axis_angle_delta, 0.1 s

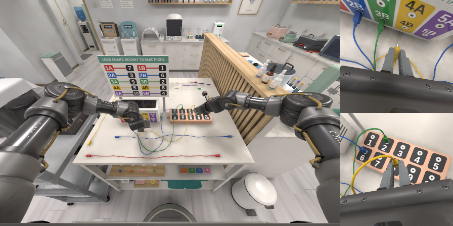R 719 -187 134, 58 34 -74, 54 -84 5, 12. L 628 184 64, 55 6 -84, 10 -100 0, 12. Base. Head 0 45. Camera 131 -1 692, 71 0 -71, 0 -100 0

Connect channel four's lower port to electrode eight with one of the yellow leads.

right position: 1.2 1.4 -1.9; rotation: 0.76 -0.53 -0.38 6.6; gripper: 0.0
left position: 1.1 -0.1 -1.0; rotation: -0.10 0.00 -1.00 5.0; gripper: 0.0
base: 0.0 0.0 0.0
head: 0.1 0.0
